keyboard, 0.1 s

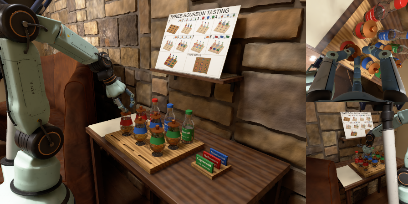R -130 322 963, 39 90 21, 76 -19 -62, 20, tips 0 -16 147, 20 12 146, -13 8 147. Base. Camera 486, 0 29 96, 100 1 0

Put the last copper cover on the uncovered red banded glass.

> f2 x15
